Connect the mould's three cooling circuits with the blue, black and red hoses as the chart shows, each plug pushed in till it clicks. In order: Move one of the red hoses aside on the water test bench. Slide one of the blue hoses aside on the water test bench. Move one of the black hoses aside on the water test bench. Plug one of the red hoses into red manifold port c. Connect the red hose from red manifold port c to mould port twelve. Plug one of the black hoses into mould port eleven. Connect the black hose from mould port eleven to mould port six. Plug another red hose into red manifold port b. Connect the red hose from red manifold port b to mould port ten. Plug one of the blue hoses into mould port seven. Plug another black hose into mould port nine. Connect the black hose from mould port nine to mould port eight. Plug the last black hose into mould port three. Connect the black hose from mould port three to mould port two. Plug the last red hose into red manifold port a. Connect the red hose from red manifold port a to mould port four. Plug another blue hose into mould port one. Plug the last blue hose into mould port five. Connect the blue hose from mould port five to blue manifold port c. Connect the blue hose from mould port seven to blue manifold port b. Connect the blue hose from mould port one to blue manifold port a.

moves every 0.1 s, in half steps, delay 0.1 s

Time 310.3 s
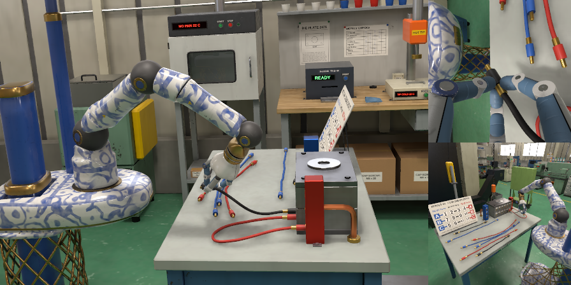C515 R488644654459576550546564439008t500486642i510503643m489501643e445553642

R515480508490554493500
R517480509493554495500m528494480
R515480511496554496500t500508496
R514480509497554497500m528494480
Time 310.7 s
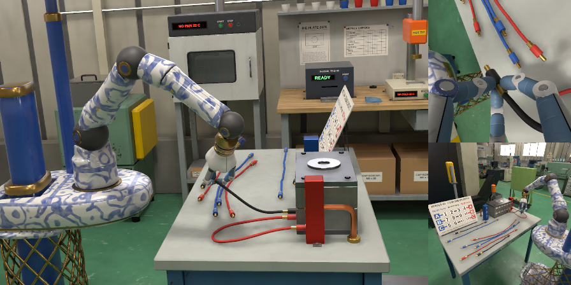C515 R492640656484581556521558421008t500486642i510503643m489502643e436544645

R515482508499554499500i474491481
R517484506500554500500
R516488499500554500500i473491480
R514492492499554499500e467474514
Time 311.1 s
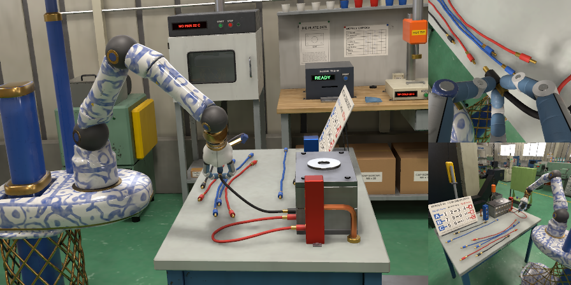C515 R496636658508582557487558419008t500486641i511503644m490503643e430537649

R515494486497554500500t500507497i472492479e468476513
R515498481497554500500
R516500479499554499500i471492479
R518498481497554500500
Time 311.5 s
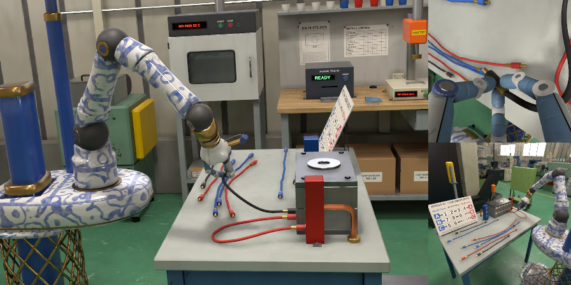C515 R500636654530582549456557431008t500486642i512502644m491503643e424533652

R516498482497554500500i471492478
R516498482497554500500t500506497i470492478
R516498479499554501500
R518500481499554501500i470492477
